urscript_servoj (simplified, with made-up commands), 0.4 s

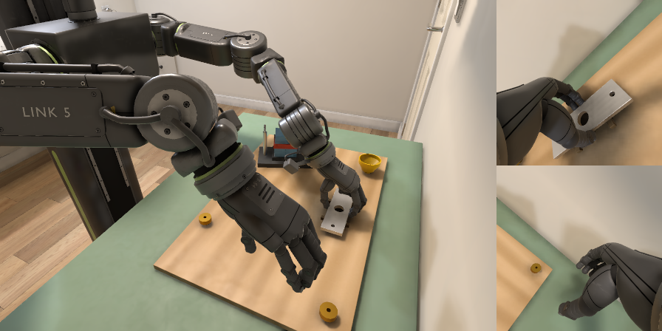R joints 111 48 -113 79 86 -54 34, 656 -299 971, -1 1 -100, 100 0 -1, 58, tips 13 4 104, 18 74 105, 4 74 105, -10 75 102, -23 75 92. L joints 87 3 -107 54 61 -54 65, 685 -5 811, 2 2 -100, -100 0 -2, 40, tips 13 -14 104, 20 -67 105, 5 -67 105, -9 -34 54, -18 -33 49. Torso joints 629. Base. Camera 736 -518 1261, -38 73 -57, 90 44 -4
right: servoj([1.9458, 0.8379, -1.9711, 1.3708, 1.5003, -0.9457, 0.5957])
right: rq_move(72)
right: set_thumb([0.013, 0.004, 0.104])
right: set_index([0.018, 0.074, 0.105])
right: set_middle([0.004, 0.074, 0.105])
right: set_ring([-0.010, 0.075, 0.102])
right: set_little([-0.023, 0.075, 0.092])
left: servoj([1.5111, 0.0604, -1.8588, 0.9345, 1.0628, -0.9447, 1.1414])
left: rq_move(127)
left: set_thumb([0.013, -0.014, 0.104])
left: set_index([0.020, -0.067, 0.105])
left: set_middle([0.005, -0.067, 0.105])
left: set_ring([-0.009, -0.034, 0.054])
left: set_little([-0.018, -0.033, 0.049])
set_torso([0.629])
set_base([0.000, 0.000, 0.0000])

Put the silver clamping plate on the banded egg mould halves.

right: servoj([1.9423, 0.8397, -1.9741, 1.3768, 1.4937, -0.9398, 0.6029])
right: set_middle([0.004, 0.075, 0.105])
right: set_little([-0.023, 0.077, 0.092])
left: servoj([1.5995, 0.2331, -1.8690, 1.2117, 1.0876, -0.9213, 1.0818])
left: rq_move(177)
left: set_thumb([0.014, -0.025, 0.102])
left: set_index([0.019, -0.059, 0.104])
left: set_middle([0.005, -0.060, 0.104])
left: set_ring([-0.009, -0.034, 0.051])
left: set_little([-0.017, -0.033, 0.047])
set_torso([0.632])
